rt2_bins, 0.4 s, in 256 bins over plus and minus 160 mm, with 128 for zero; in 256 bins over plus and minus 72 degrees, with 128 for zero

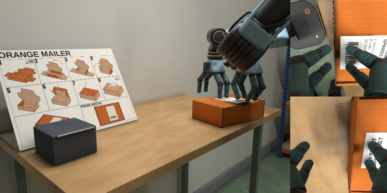R 526 -90 867, 5 -1 -100, -97 24 -5, 98, tips 19 -57 131, 19 58 131, -19 57 131, -19 -57 131. L 367 -51 876, 4 -1 -100, 97 -24 4, 25, tips 18 21 131, 19 -21 131, -19 -21 131, -19 21 131. Base. Camera -28 841 1057, 70 -69 -19, -70 -71 -1

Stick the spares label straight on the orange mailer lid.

0 128 128 128 128 128 128 65 128 128 128 128 127 128 128 128 128 128 128 128 124 129 119 124 112 128 171 128 132 128 128 123 128 128 123 128 128 133 128 128 128 128
